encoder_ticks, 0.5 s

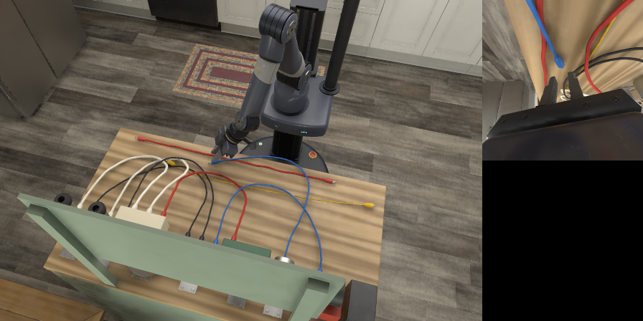R joints 19 31 115 -68 27 108, 416 -222 59, 21 -51 -83, 92 39 -1, 24. Torso joints 578. Base. Camera 1177 99 1288, -52 -15 -84, -26 97 -1
2267,2402,3351,1274,2350,3278,24,578,0,0,2048

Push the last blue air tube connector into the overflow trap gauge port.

2286,2451,3338,1309,2310,3237,24,578,0,0,2048
